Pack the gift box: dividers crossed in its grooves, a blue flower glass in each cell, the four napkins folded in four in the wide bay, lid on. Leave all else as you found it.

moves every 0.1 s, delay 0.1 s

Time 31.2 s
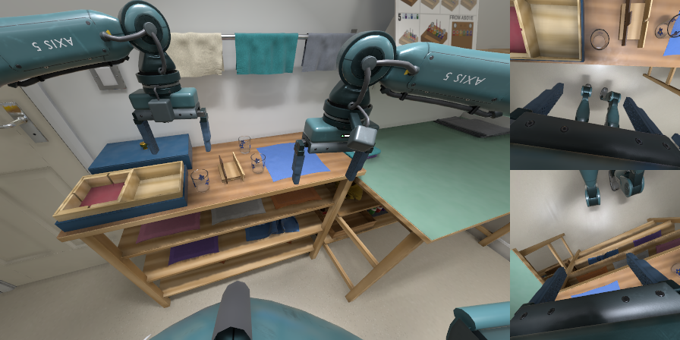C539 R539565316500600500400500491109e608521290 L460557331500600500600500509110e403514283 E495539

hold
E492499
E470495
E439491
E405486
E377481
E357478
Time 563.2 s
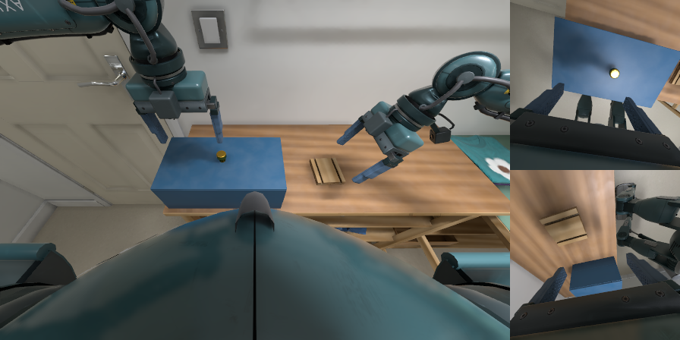C554 R560583313461592500500500400109e632533258 L468566311501600500600499500109e396513288 E500554

R511485497500500496500 L474490490500493500500
R511485497499500496500 L472491491500492500500
R511485498499500496500 L473492492499492500500
R511486498500500496500 L475492493499493500500
R510488498500500496500 L477493493500494500500
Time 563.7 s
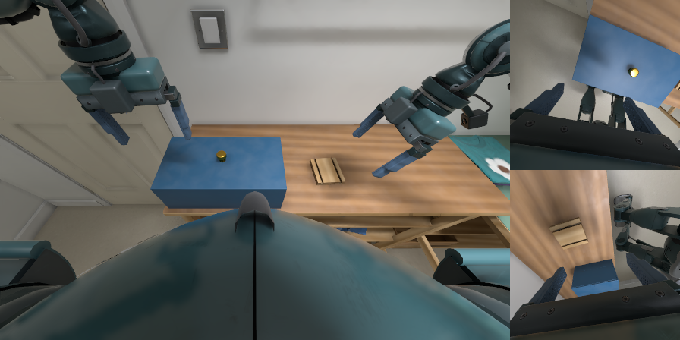C554 R566575311468595500500500400109e633532256 L453560306500600500599500513109e385515276 E500554

R509489497500500497500 L478494493500494500500
R507489498500500497500 L480494494500494500500e489503482
R507491499 L483495495500495500500e491502484
R504495499500500498500 L490497497
hold
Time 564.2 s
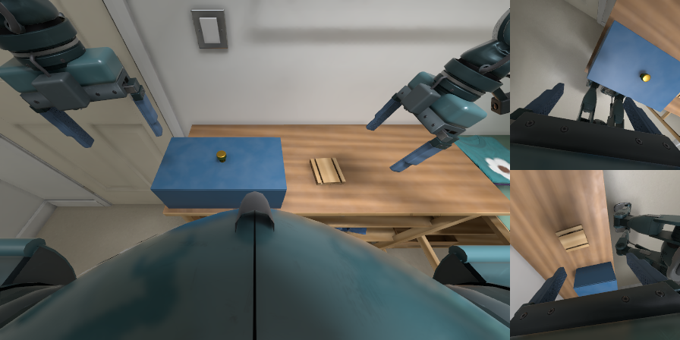C554 R570569310473596500500500400109e633531255 L442557303501600500597499523109e378518266 E500554

R500500500
L500500500
hold
hold
hold
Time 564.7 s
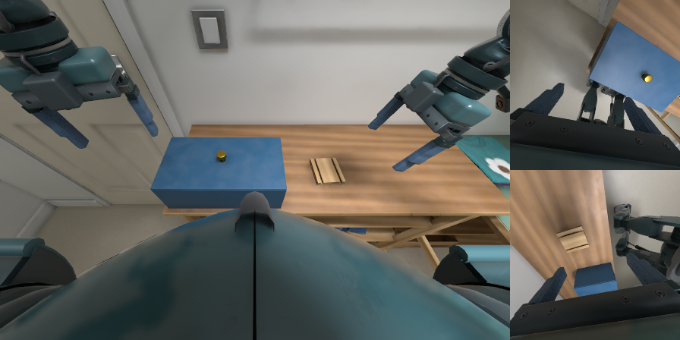C554 R571569310474597500500500400109e633530255 L441556303501600500597499524109e377518266 E500554

hold
hold
hold
hold
hold
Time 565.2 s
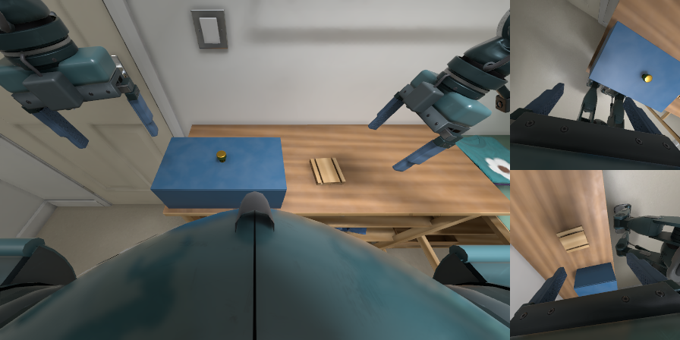C554 R571569310474597500500500400109e633530255 L441556303501600500597499524109e377518266 E500554

done
